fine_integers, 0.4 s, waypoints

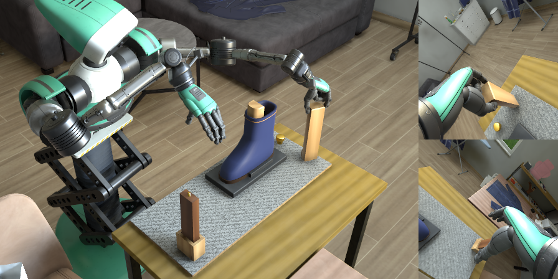R 545 -31 376, 0 0 -100, 100 0 0, 96, tips 15 -12 123, 21 106 124, 4 106 125, -13 107 122, -28 104 102. L 678 425 239, 0 0 -100, -58 -82 0, 28, tips 15 -17 124, 15 -77 125, 6 -43 67, -10 -40 59, -21 -39 54. Camera 1219 -923 1239, -46 63 -63, 80 59 0
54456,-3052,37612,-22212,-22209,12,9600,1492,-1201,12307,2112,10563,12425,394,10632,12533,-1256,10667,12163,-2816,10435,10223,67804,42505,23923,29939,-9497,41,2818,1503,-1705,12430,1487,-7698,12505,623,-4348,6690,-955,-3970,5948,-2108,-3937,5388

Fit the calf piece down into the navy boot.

54407,-3105,37649,-22216,-22215,-9,9600,1492,-1201,12307,2112,10562,12425,393,10631,12533,-1256,10666,12164,-2816,10434,10224,67831,42431,30999,29254,-11519,78,1367,1934,-6133,10812,2149,-3304,10704,624,-4451,6314,-1054,-4147,5692,-2107,-4038,5246
